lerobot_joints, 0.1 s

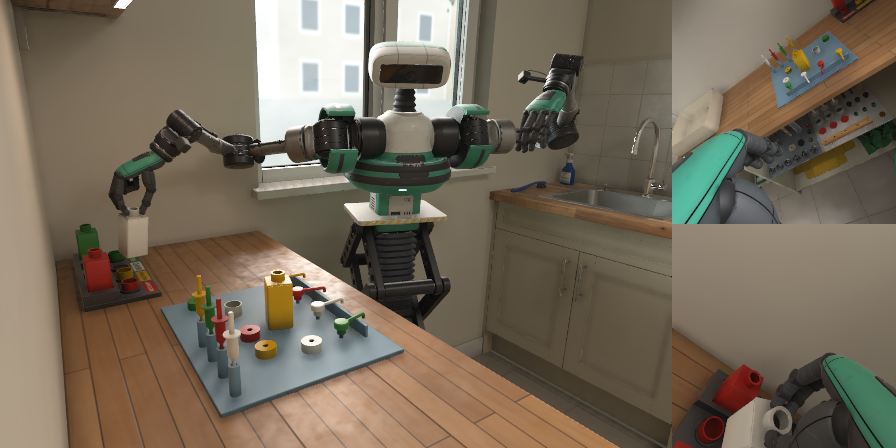R joints 112 127 -90 109 46 -85 52, 204 -723 203, -6 -14 -99, 25 -96 12, 18, tips 16 29 124, 24 62 126, 6 62 125, -10 42 56, -22 42 51. L joints 114 91 -70 129 128 -84 -15, 298 236 337, 0 0 -100, -46 89 0, 96, tips 15 12 123, 21 -106 124, 4 -106 125, -13 -107 122, -28 -104 102. Torso joints 298. Base. Camera 1295 -510 438, -94 23 -26, 24 97 0
{"right_j1.pos": 111.9, "right_j2.pos": 126.9, "right_j3.pos": -90.2, "right_j4.pos": 109.5, "right_j5.pos": 45.6, "right_j6.pos": -84.8, "right_j7.pos": 51.8, "right_grip.pos": 19, "right_thumb_x.pos": 15.6, "right_thumb_y.pos": 29.4, "right_thumb_z.pos": 124.2, "right_index_x.pos": 23.9, "right_index_y.pos": 62.3, "right_index_z.pos": 125.6, "right_middle_x.pos": 5.7, "right_middle_y.pos": 62.3, "right_middle_z.pos": 125.2, "right_ring_x.pos": -9.7, "right_ring_y.pos": 42.0, "right_ring_z.pos": 56.2, "right_little_x.pos": -22.0, "right_little_y.pos": 41.8, "right_little_z.pos": 51.2, "left_j1.pos": 113.9, "left_j2.pos": 90.9, "left_j3.pos": -70.3, "left_j4.pos": 128.6, "left_j5.pos": 127.5, "left_j6.pos": -84.4, "left_j7.pos": -15.0, "left_grip.pos": 100, "left_thumb_x.pos": 15.1, "left_thumb_y.pos": 12.0, "left_thumb_z.pos": 123.1, "left_index_x.pos": 21.1, "left_index_y.pos": -105.7, "left_index_z.pos": 124.2, "left_middle_x.pos": 4.0, "left_middle_y.pos": -106.2, "left_middle_z.pos": 125.3, "left_ring_x.pos": -12.5, "left_ring_y.pos": -106.9, "left_ring_z.pos": 121.5, "left_little_x.pos": -28.1, "left_little_y.pos": -104.4, "left_little_z.pos": 102.2, "t1.pos": 298.0, "forward.pos": 0.0, "left.pos": 0.0, "turn_left.pos": 0.0}

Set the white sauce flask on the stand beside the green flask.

{"right_j1.pos": 112.2, "right_j2.pos": 129.7, "right_j3.pos": -91.1, "right_j4.pos": 106.2, "right_j5.pos": 40.6, "right_j6.pos": -84.2, "right_j7.pos": 54.9, "right_grip.pos": 3, "right_thumb_x.pos": 18.3, "right_thumb_y.pos": 56.5, "right_thumb_z.pos": 113.8, "right_index_x.pos": 21.4, "right_index_y.pos": 47.4, "right_index_z.pos": 120.5, "right_middle_x.pos": 5.3, "right_middle_y.pos": 49.3, "right_middle_z.pos": 119.5, "right_ring_x.pos": -9.8, "right_ring_y.pos": 41.8, "right_ring_z.pos": 56.2, "right_little_x.pos": -21.5, "right_little_y.pos": 41.4, "right_little_z.pos": 51.5, "left_j1.pos": 113.6, "left_j2.pos": 91.1, "left_j3.pos": -70.5, "left_j4.pos": 128.8, "left_j5.pos": 127.3, "left_j6.pos": -84.0, "left_j7.pos": -15.2, "left_grip.pos": 100, "left_thumb_x.pos": 15.1, "left_thumb_y.pos": 12.0, "left_thumb_z.pos": 123.1, "left_index_x.pos": 21.1, "left_index_y.pos": -105.7, "left_index_z.pos": 124.2, "left_middle_x.pos": 4.0, "left_middle_y.pos": -106.2, "left_middle_z.pos": 125.3, "left_ring_x.pos": -12.5, "left_ring_y.pos": -106.9, "left_ring_z.pos": 121.5, "left_little_x.pos": -28.1, "left_little_y.pos": -104.4, "left_little_z.pos": 102.2, "t1.pos": 300.4, "forward.pos": -0.1, "left.pos": -0.1, "turn_left.pos": 0.0}
